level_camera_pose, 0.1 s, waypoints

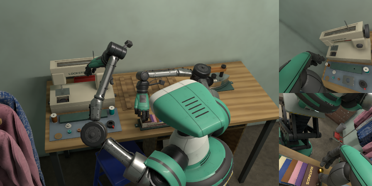R 69 1123 1050, 0 100 -1, 3 -2 -100, 15, tips 15 30 125, 24 59 126, 7 61 125, -10 42 59, -22 40 54. L -139 830 1017, 0 100 0, 80 0 -60, 96, tips 15 12 123, 21 -106 124, 4 -106 125, -13 -107 122, -28 -104 102. Base. Camera 1986, 3 67 74, 100 -4 0
R517781512500600499503498400015t500500500i500500500m500500500r500500500l500500500 L465707504500600500580500440096t500500500i500500500m500500500r500500500l500500500 B500500500

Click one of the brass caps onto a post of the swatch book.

R517779513501600500503500400002t500508500i500494500m500495500r500498507l501499506 L465708504500600500580500440096
